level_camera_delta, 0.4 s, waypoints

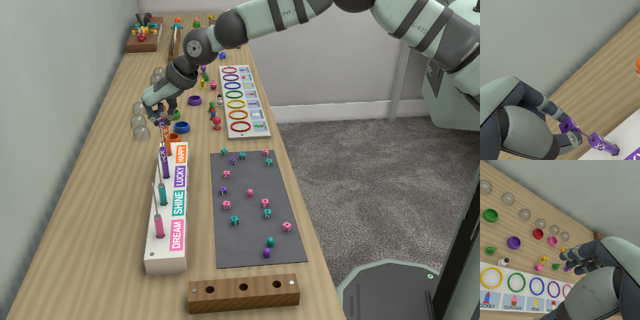R 82 270 1217, 0 100 0, -89 0 46, 81, tips 13 -10 103, 18 89 104, 3 90 105, -11 90 102. L -174 412 795, 0 99 15, 99 -1 10, 4, tips 13 -29 104, 13 -52 105, 6 -38 54, -8 -35 49. Base. Camera 600, -1 54 84, 100 1 0

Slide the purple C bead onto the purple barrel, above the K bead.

R501500500500500500500 L493501499500496501496t501494498i501506498m500500500r500500500 B500500500
